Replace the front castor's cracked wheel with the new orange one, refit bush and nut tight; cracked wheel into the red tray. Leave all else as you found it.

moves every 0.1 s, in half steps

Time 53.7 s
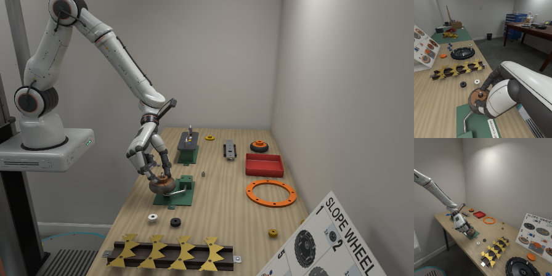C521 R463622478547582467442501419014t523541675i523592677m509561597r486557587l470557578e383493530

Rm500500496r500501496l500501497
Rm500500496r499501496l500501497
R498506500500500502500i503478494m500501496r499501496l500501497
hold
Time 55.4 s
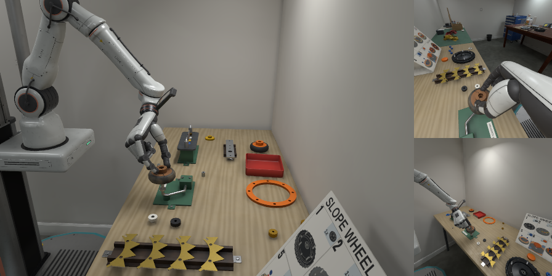C521 R463613478546582467442500419016t522540676i522593677m509564589r486562579l469559572e376490530

R498492500t501518495i502483495
R498484500t502521494i503480494
R498470500t502523493i503478493r500500499
R500460500
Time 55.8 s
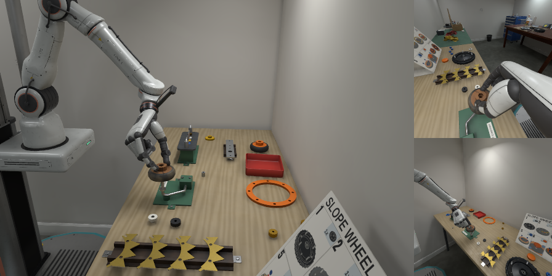C521 R463610478546582467442500419015t522541675i522592677m509564589r486561580l469560572e373489530

R507454505500498500500t502525493i503476492
R517456512500494500500
R537462522500490500500
R556474532500486500500
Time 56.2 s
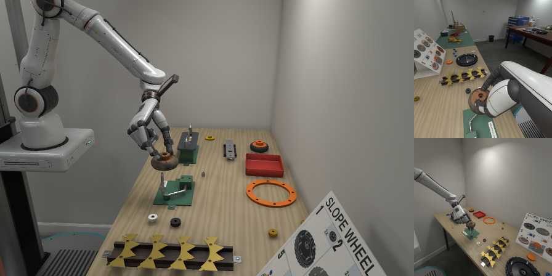C521 R467601480548582469445500416015t522542676i521592677m509564589r486561579l469559572e369487531

R573488545500482500500
R582496552500480498500
R588498557500478498500
R588500557500478498500
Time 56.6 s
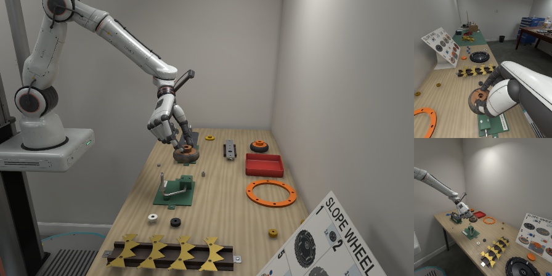C521 R485600492551582476458500409015t523542676i521592677m509564589r486561579l469559572e377491534

R586500555500478498500
R588500555500478498500
R588502555502480498500
R588504555502482498500
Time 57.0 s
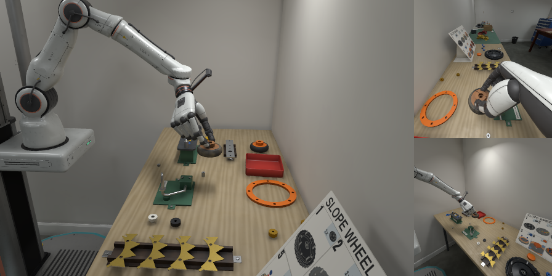C521 R504600504554583483471500404015t523542676i521592677m509564589r486561579l469559572e388496537

R588504555500482498500
R586504555500482498500
R590504555502482498500
R590506555502482498500
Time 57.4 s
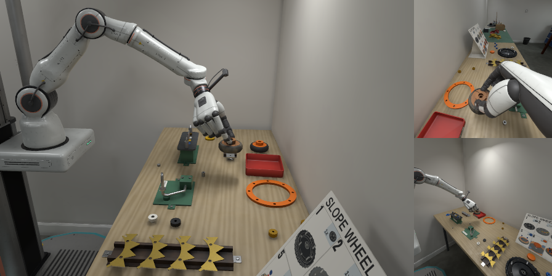C521 R524602517555583490483500401015t523542676i521592677m509564589r486561579l469559572e399505541

R588510555500482498500
R586512553500484496500
R586518553502484496500
R584522552502486498500
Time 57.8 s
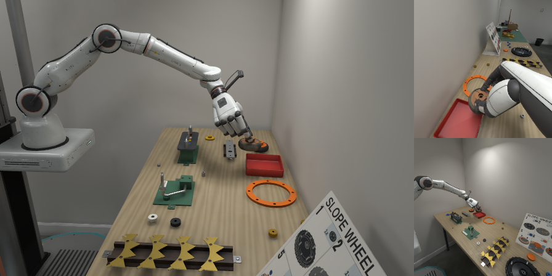C521 R543606529556583497495500400015t523542676i521592677m509564589r486561579l469559572e410518545

R575526544500486498500
R560528536500488496500
R539524522502492496500
R523516512
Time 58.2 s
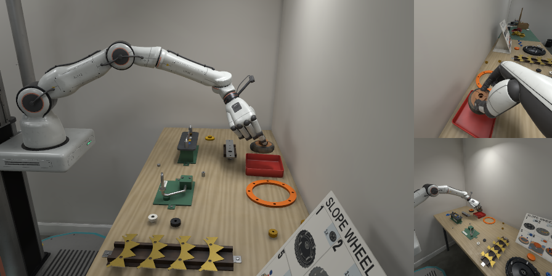C521 R557612538556583501502500400015t523542676i521592677m509564589r486561579l469559572e418533549

R510506503t500524493
hold
R498496498500498498500
hold
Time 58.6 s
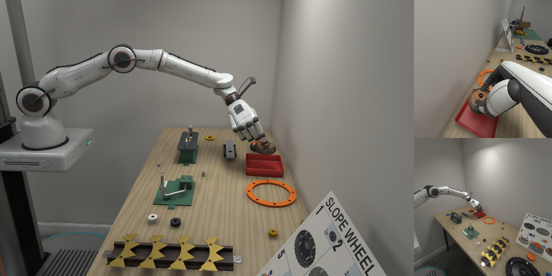C521 R558613539557582502503500400015t522542676i521592677m509564589r486561579l469559572e419535549

hold
hold
hold
R498508502
R499522508
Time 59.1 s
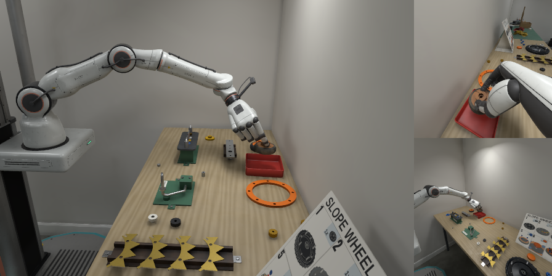C521 R558614539557582502503500400015t521542676i521592677m509564589r486561579l469559572e419535549

R499540510
R501550510
R501558508
R498558504
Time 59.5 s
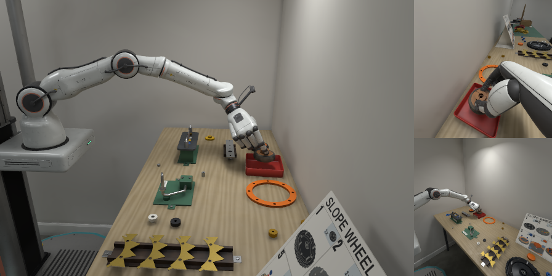C521 R559623541557582502503500400015t521542676i521592677m509564589r486561579l469559572e421541550

R496548500
R498534498
R498522498
R498512498
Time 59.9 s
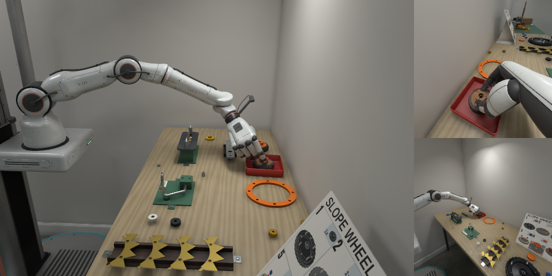C521 R559633541557582502503500400015t522542676i521592677m509564589r486561579l469559572e423546551

R498504498
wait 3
Rt500512497i502488497
R496502498t499500500i500499500
Rt500499500i500501500
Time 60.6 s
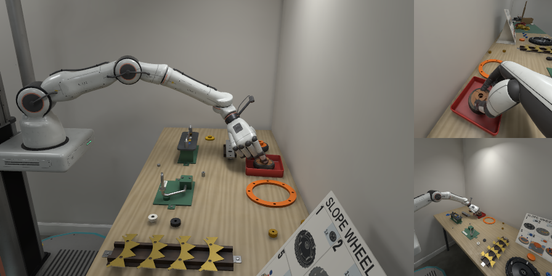C521 R559633542557582502504500400016t523541676i521593677m509564589r486561579l469559572e423546551

Rt500499500i500502500
R498496496t500499500i500502500
R498488496t499498500i500503500
R498472498t499496500i500503500
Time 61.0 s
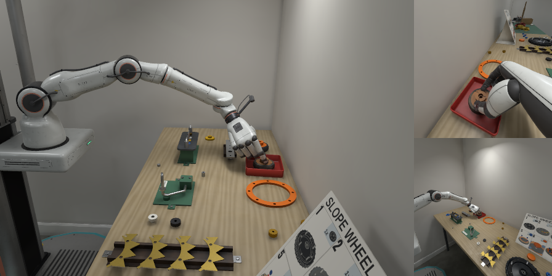C521 R559632541557582502503500400020t523538676i521596677m509564589r486561579l469559572e423545551

R496456500i500502500
R496438504500496500500t499497500m500498507r500498506l501498505
R497428508500490502500t499498500i500501500m500497510r500498505l500498504
R498420522500484502500m500498511r500497509l501497508
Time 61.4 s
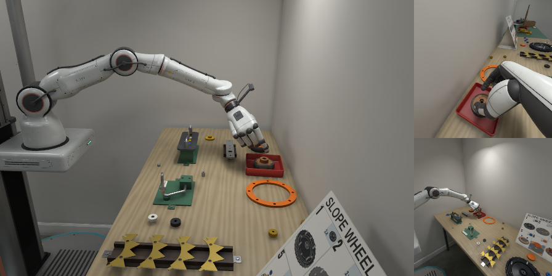C521 R559619543557582505509500400024t522535676i521598677m509561597r486559584l469557576e420538550

R498422538500478502500t500499500i500501500m500500503r500500505l500499505
R496430561500472502500t500499500m500500503r499501505l500500504
R498442577500468502500m499500503r500500503l501500502
R497464591500464502500i500501501l501500502
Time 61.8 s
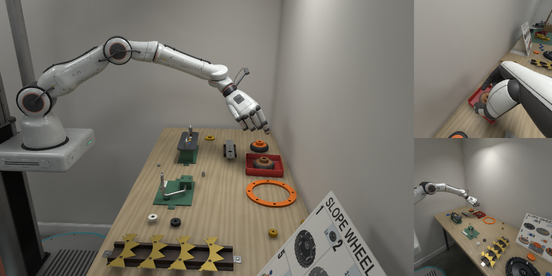C521 R559605558553583516530500404025t522534676i521599677m509561602r486559591l469556582e415527551

R498490595498464502500m500500503r500499502l501500502
R500514595498464502500m500501503r500499502l500500502
R499534587500466502500
R499548566502472502500r500499501l501499501
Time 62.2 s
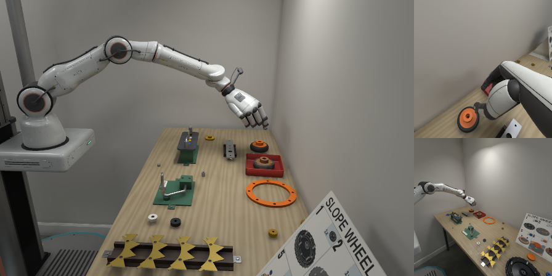C521 R558608577546585526551499414026t522534676i522601678m509561605r486558593l469556584e413527555

R499552548502476502500
R499544526500482500500
R497530510500490500500
R496514502502496500500
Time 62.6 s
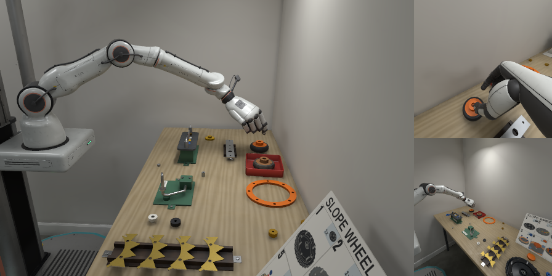C521 R558618585542585532562500421026t522534676i522601678m509562605r486557594l470555585e415531556

hold
hold
hold
hold
R502510504
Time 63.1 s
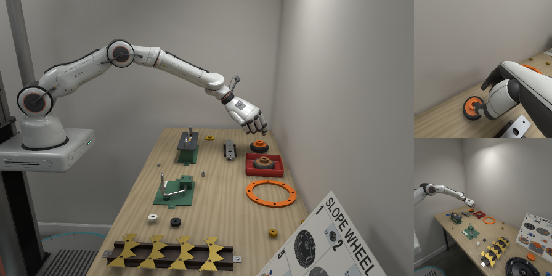C521 R558619585542585533562500421026t522534676i522601678m509562605r486557594l470555585e415531556

R505524510
R508542517
R510550521
R510552519
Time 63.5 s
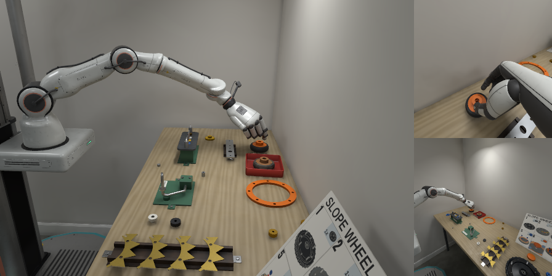C521 R560625588541585533562500422026t522534676i522601678m509562605r486557594l470555585e418538558

R509544513
R505530508
R500518504
hold
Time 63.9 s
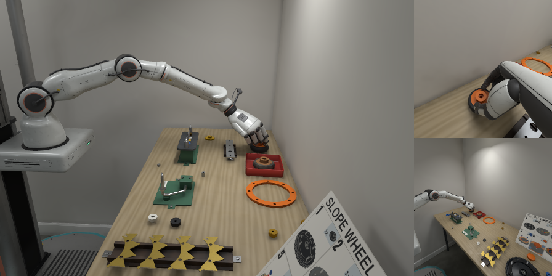C521 R562634591542585533562500421026t522533676i522601678m509562605r486557594l470555585e420545560

R498504500i500498499
hold
hold
Rt499504499i500495499
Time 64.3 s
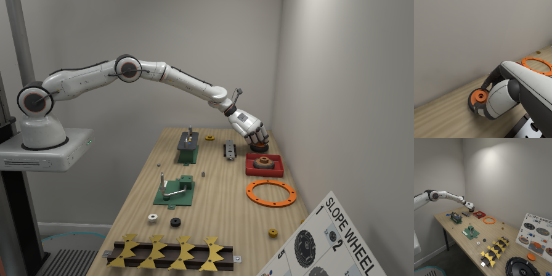C521 R562634591542585533562500421026t522533676i522600678m509562605r486557594l470555585e420546560

R496504498t500514497i501486497m500500496r500501496l500501497
Rt501523495i503477495r500500496l501500496
R498504496t501524494i503478494m500500495r500500496l501501496
Rt501521494i503479494m500500495r500500496l501501496
